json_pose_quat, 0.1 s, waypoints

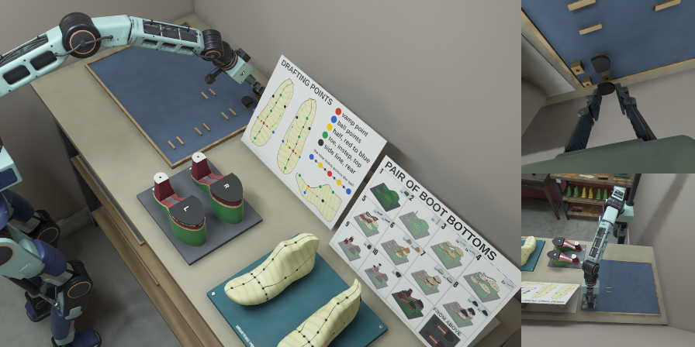R 846 -158 82, 57 0 -82, 1 100 1, 32. Base. Camera 8 -1260 1323, 39 50 -77, 79 -61 1
{"arm": {"position": [0.846, -0.158, 0.082], "rotation": [0.297, 0.004, 0.955, 0.002], "gripper": 0.032}, "base": [0.000, 0.000, 0.000]}

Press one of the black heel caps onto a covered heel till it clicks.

{"arm": {"position": [0.773, -0.183, 0.127], "rotation": [0.291, 0.005, 0.957, 0.005], "gripper": 0.020}}
